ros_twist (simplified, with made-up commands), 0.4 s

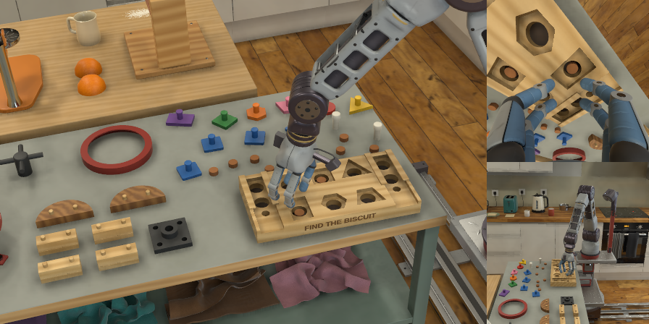R 708 -241 69, 13 -12 -98, 71 71 0, 38, tips 18 -27 147, 18 27 147, -18 27 147, -18 -27 147. Base. Camera 1068 931 1126, -17 -76 -62, -97 26 -5

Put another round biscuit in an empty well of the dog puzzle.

twist: {linear: {x: 0.028, y: -0.207, z: 0.005}, angular: {x: 0.01, y: 0.00, z: -0.46}}
gripper: {position: 0.038}
thumb: {thumb_x: 0.000, thumb_y: 0.000, thumb_z: 0.000}
index: {index_x: 0.000, index_y: 0.000, index_z: 0.000}
middle: {middle_x: 0.000, middle_y: 0.000, middle_z: 0.000}
ring: {ring_x: 0.000, ring_y: 0.000, ring_z: 0.000}
cmd_vel: {linear: {x: 0.000, y: 0.000}, angular: {z: 0.000}}
